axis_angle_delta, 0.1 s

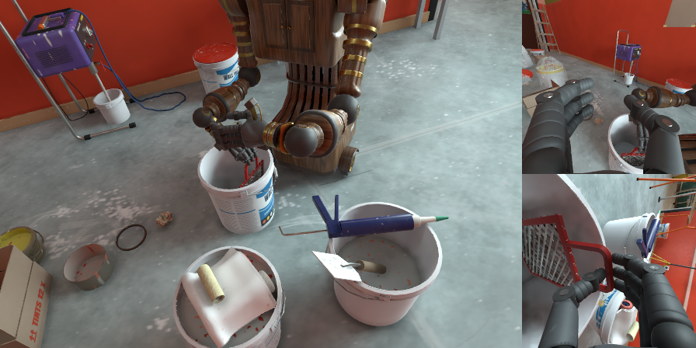R 426 -55 374, 5 80 -60, 5 59 80, 7, tips 0 -13 144, 23 12 146, 0 12 146, -23 11 146. L 605 27 694, -8 -99 -8, -100 8 -1, 45, tips 0 32 145, 23 -30 146, 0 -31 147, -23 -30 147. Camera 1144 511 1204, -57 -42 -71, -48 87 -13

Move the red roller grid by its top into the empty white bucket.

right position: 0.0 1.0 -2.6; rotation: -0.99 -0.12 0.08 1.5; gripper: 0.0; thumb: 0.0 2.7 -1.5; index: 0.0 -1.7 -0.8; middle: 0.0 -1.7 -0.8; ring: 0.0 -1.7 -0.8
left position: -0.1 0.1 0.0; gripper: 4.5; thumb: 0.0 0.0 0.0; index: 0.0 0.0 0.0; middle: 0.0 0.0 0.0; ring: 0.0 0.0 -0.1
